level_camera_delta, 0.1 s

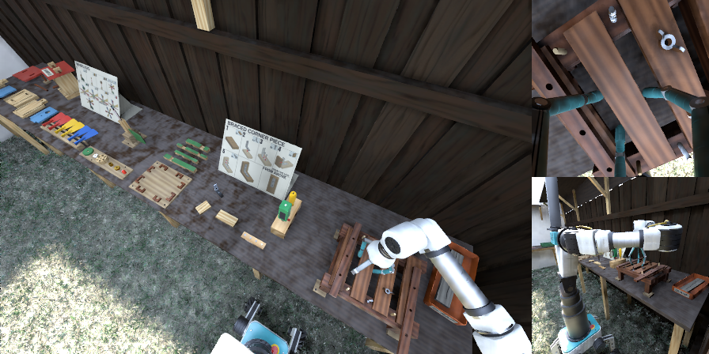R 363 859 190, 0 100 0, 1 0 -100, 65, tips 0 -36 199, 38 21 200, -32 18 199. Base. Camera 988, 0 82 57, 100 1 0

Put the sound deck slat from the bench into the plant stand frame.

R498483501500500500507t500494500i504502500m495504500 B500500500
